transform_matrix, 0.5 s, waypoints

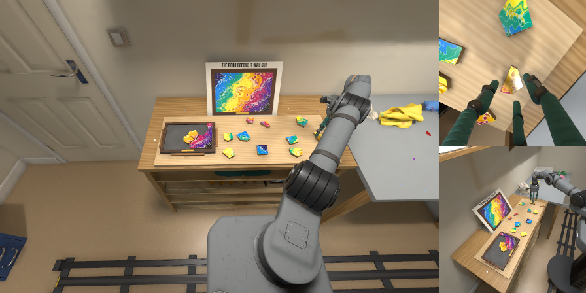R 611 -393 67, 1 -1 -100, 96 -27 1, 58. Base. Camera 12 167 813, 58 -2 -82, -3 -100 0
matrix: 0.272 0.962 0.008 0.611 0.962 -0.272 -0.014 -0.393 -0.012 0.012 -1.000 0.067; gripper: 0.058
base: 0.000 0.000 0.000

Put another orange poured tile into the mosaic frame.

matrix: 0.272 0.962 0.008 0.612 0.962 -0.272 -0.015 -0.395 -0.012 0.012 -1.000 0.064
